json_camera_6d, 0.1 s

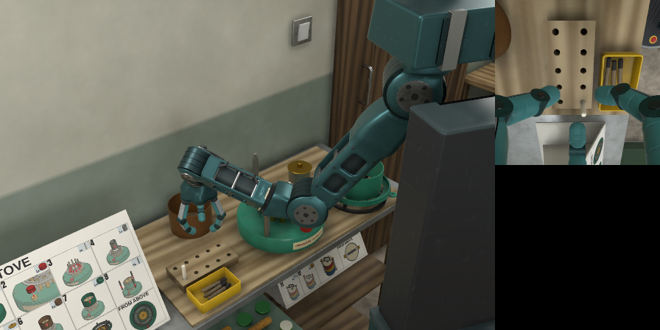R -117 153 1309, 4 84 55, 14 54 -83, 42, tips 0 -29 153, 25 15 152, -25 15 152. Base. Camera 1008, -3 -84 -54
{"arm": {"position": [-0.117, 0.153, 1.309], "rotation": [0.990, -0.105, 0.096, 0.138, 0.537, -0.832], "gripper": 0.042, "thumb": [0.000, -0.029, 0.153], "index": [0.025, 0.015, 0.152], "middle": [-0.025, 0.015, 0.152]}, "base": [0.000, 0.000, 0.000]}

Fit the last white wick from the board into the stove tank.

{"arm": {"position": [-0.149, 0.194, 1.295], "rotation": [0.968, -0.158, 0.194, 0.249, 0.520, -0.817], "gripper": 0.042, "thumb": [0.000, -0.029, 0.153], "index": [0.025, 0.014, 0.152], "middle": [-0.025, 0.014, 0.152]}, "base": [0.000, 0.000, 0.000]}
